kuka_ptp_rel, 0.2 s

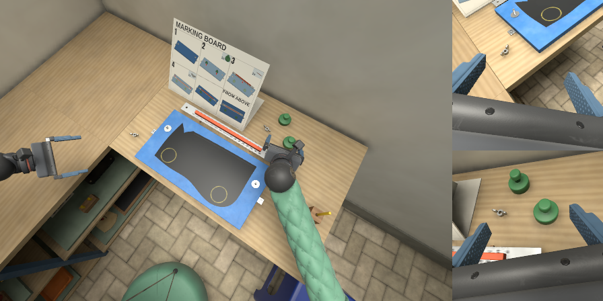R joints 74 22 -72 87 -142 60 50, 995 69 106, 74 29 -60, 33 -94 -4, 110. L joints 40 128 -68 136 17 9 -131, 467 579 144, 78 -32 -53, -55 -75 -36, 110. Torso joints 541. Camera 647 24 820, 24 25 -94, 67 -74 -2

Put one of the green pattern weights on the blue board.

R: PTP_REL {A1 1.87, A2 -0.33, A3 -2.70, A4 -2.18, A5 -0.92, A6 -0.70, A7 2.10}
